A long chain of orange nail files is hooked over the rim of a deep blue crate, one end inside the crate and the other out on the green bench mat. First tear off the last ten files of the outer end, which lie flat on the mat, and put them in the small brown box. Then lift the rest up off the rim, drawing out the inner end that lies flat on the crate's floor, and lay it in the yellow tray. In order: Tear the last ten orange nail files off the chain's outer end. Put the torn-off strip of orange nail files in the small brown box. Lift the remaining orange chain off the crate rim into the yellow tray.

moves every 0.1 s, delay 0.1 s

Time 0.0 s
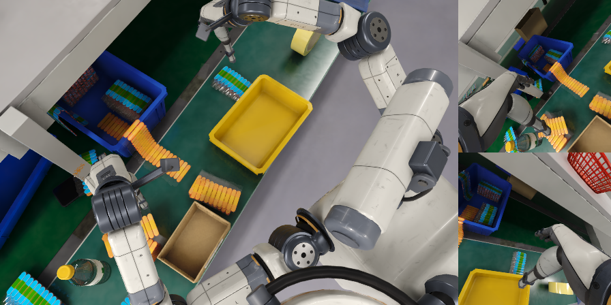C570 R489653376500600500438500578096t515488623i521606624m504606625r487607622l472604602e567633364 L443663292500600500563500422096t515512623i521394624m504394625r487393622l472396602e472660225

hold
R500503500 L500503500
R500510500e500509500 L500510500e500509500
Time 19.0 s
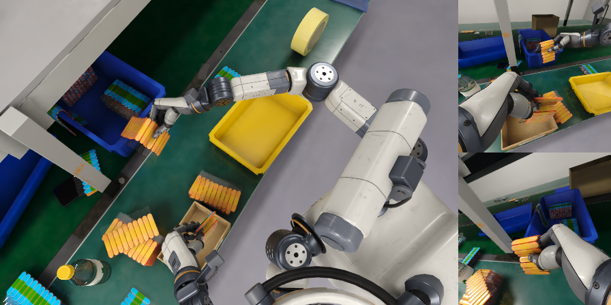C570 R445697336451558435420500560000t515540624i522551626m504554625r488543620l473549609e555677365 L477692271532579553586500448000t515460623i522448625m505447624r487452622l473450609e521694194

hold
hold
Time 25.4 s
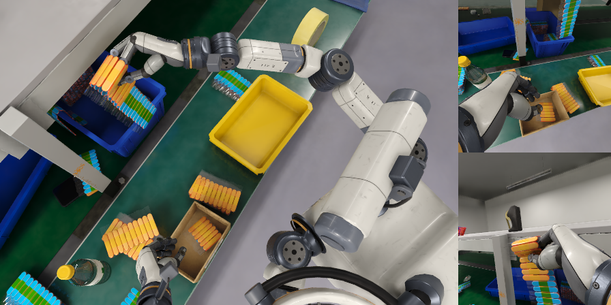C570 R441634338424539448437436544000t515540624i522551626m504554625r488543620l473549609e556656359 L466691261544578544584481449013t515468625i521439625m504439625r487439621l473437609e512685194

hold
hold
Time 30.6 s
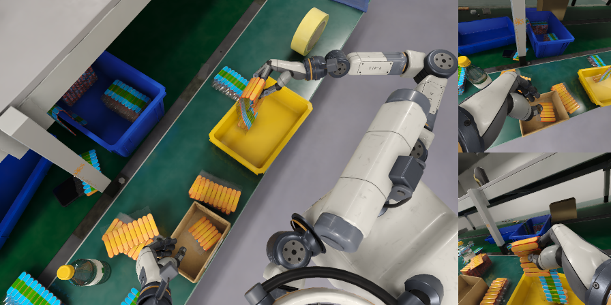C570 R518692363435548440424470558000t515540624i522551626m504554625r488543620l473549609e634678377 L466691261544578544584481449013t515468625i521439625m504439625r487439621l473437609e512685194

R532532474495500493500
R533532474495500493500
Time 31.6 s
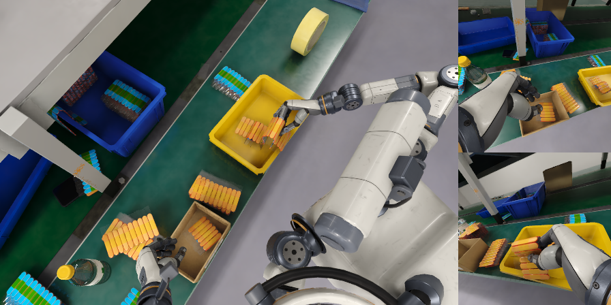C570 R534722350447558438421494561000t515540624i522551626m504554625r488543620l473549609e646683368 L466691261544578544584481449013t515468625i521439625m504439625r487439621l473437609e512685194

R484520513504500493500
R485521512503500494500
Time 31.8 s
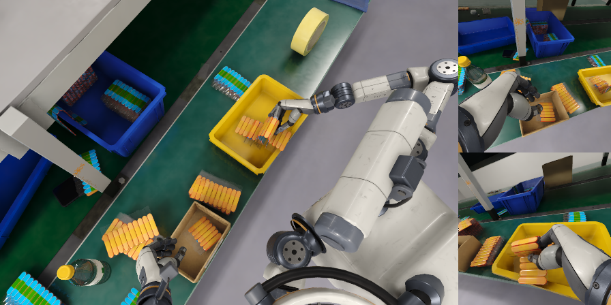C570 R532725353450561439421496561000t515540624i522551626m504554625r488543620l473549609e641682372 L466691261544578544584481449013t515468625i521439625m504439625r487439621l473437609e512685194

R488519510502500495500
R491516507m501492496
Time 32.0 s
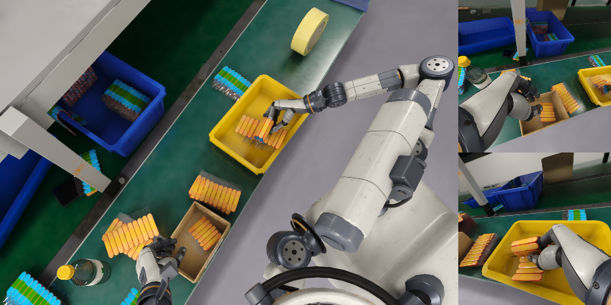C570 R528731356453565440420498561000t515540624i522551626m504554625r488543620l473549609e636683375 L466691261544578544584481449013t515468625i521439625m504439625r487439621l473437609e512685194

R495512504501501498500
R498507503
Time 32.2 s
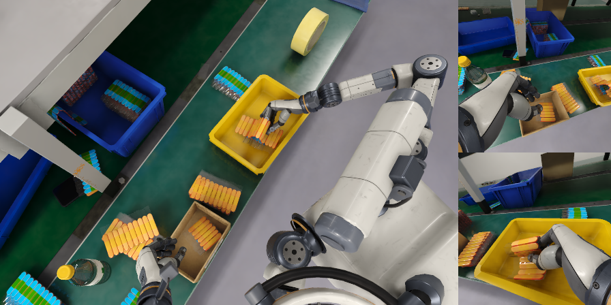C570 R526734357455567441420499561000t515540624i522551626m504554625r488543620l473549609e633684377 L466691261544578544584481449013t515468625i521439625m504439625r487439621l473437609e512685194

R500503501
hold
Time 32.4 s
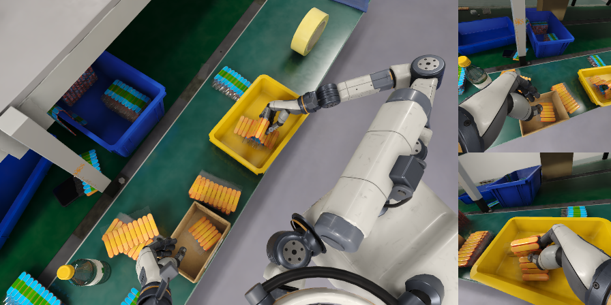C570 R526736357455567441421500561000t515540624i522551626m504554625r488543620l473549609e632685377 L466691261544578544584481449013t515468625i521439625m504439625r487439621l473437609e512685194

hold
hold
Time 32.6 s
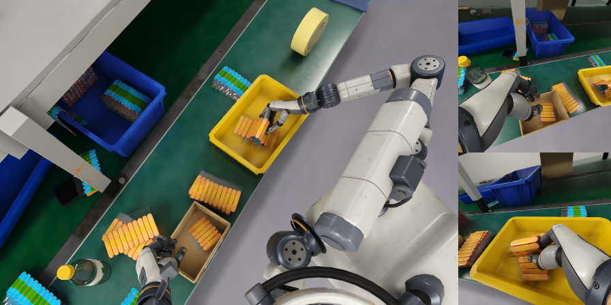C570 R526736357455567441421500561000t515540624i522551626m504554625r488543620l473549609e632685377 L466691261544578544584481449013t515468625i521439625m504439625r487439621l473437609e512685194

hold
Rt504522491i498484493m500493497
Rt502509498i499494498m500497499
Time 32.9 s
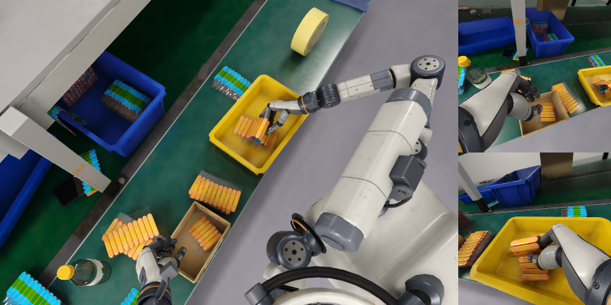C570 R526736357455567441421500561000t515540624i522551626m504554625r488543620l473549609e632685377 L466691261544578544584481449013t515468625i521439625m504439625r487439621l473437609e512685194

Rt500499500i501501500m500501500r500501500l500501500
Rt501497500i502503500m500503500r500503500l500502500
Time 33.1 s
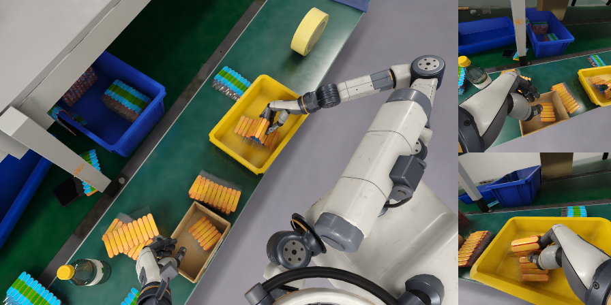C570 R526736357455567441421500561000t514539625i519552626m504554625r488543620l473549609e632685377 L466691261544578544584481449013t515468625i521439625m504439625r487439621l473437609e512685194

Rt501496500i501506501m500505500r500506500l500505500
Rt501491499i500515500m500510499r499518502l499512500
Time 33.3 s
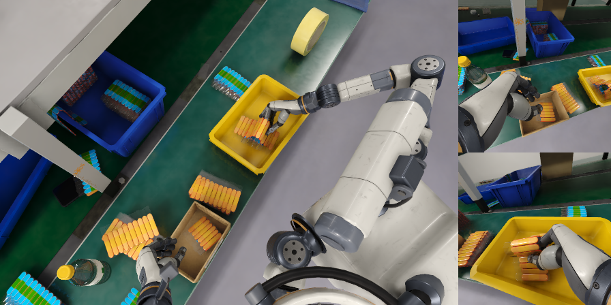C570 R526736357455567441421500561002t514537625i521551626m504556625r488544620l473550609e632685377 L466691261544578544584481449013t515468625i521439625m504439625r487439621l473437609e512685194

Rt501491499i500516499m500507500r499515502
Rt500495500i500509499m500504500r500509501l500506500
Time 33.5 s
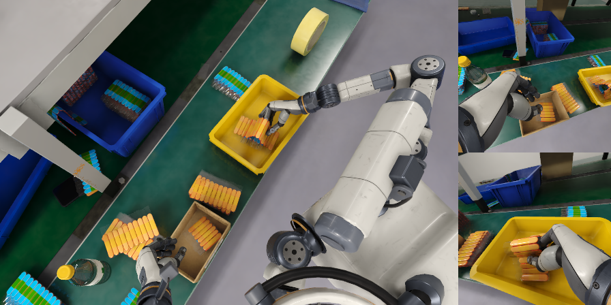C570 R526736357455567442421500561008t515534625i521556627m504560625r488550620l473554609e632685377 L466691261544578544584481449013t515468625i521439625m504439625r487439621l473437609e512685194

Rt500499500i500503499r500506500l500507500
Rt500502500i500499500r500504500l500505500
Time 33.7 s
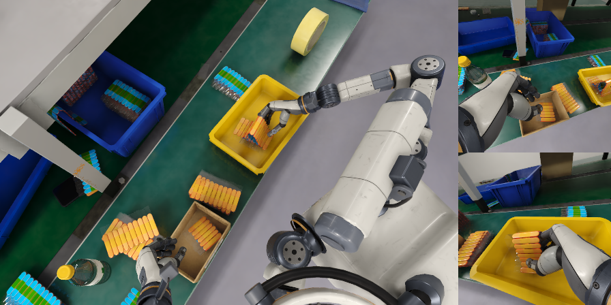C570 R526736357455567442421500561021t515528624i521565625m504564625r487560621l473561609e632685377 L466691261544578544584481449013t515468625i521439625m504439625r487439621l473437609e512685194

Ri500498500
Ri500499500
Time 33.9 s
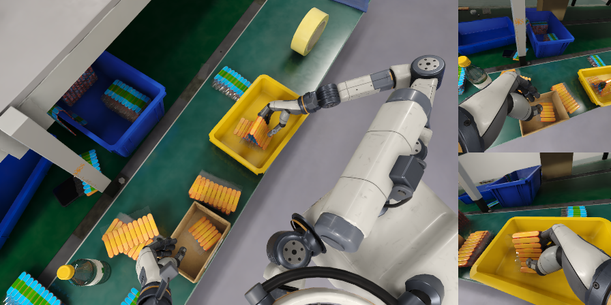C570 R526736357455567442421500561020t515529624i521564625m504564625r488562621l473565609e632685377 L466691261544578544584481449013t515468625i521439625m504439625r487439621l473437609e512685194

R500500501
R503497504
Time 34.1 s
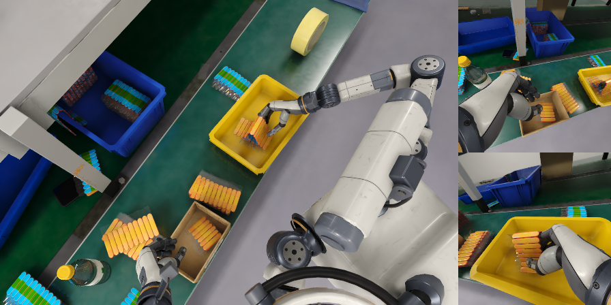C570 R526736357455567442421500561018t515530624i521564626m504564625r487564621l473566609e632685377 L466691261544578544584481449013t515468625i521439625m504439625r487439621l473437609e512685194

R507493508
R512488514
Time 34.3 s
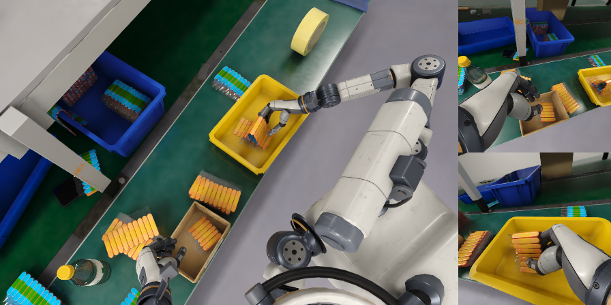C570 R526735358455567441421500561018t515530624i521563626m504564625r487564621l473566609e633685377 L466691261544578544584481449013t515468625i521439625m504439625r487439621l473437609e512685194

R515485518
R517477520
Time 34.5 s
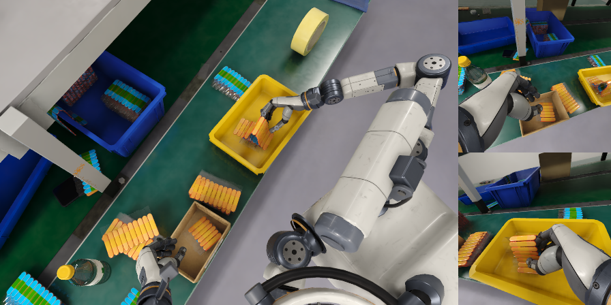C570 R529733361455567442421500561018t515530624i521563626m504564625r487564621l473566609e635682376 L466691261544578544584481449013t515468625i521439625m504439625r487439621l473437609e512685194

R517467519
R514458513
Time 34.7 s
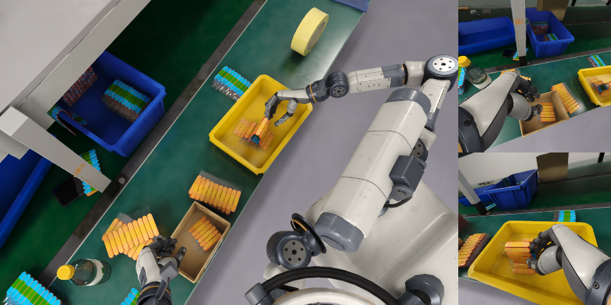C570 R532729365455567442421500561018t515530624i521563626m504564625r487564621l473566609e639681373 L466691261544578544584481449013t515468625i521439625m504439625r487439621l473437609e512685194

R509453506
R505455503499500500500
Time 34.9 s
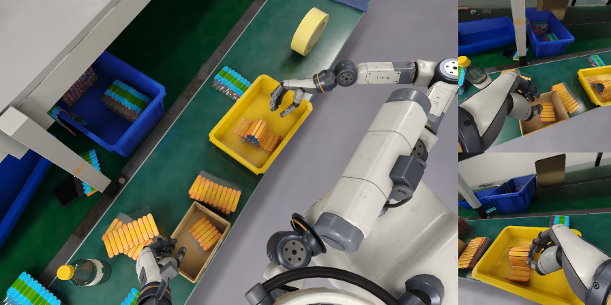C570 R536719368455568442421500561018t515530624i521563626m504564625r487564621l473566609e644680370 L466691261544578544584481449013t515468625i521439625m504439625r487439621l473437609e512685194

R504459502
R503467502
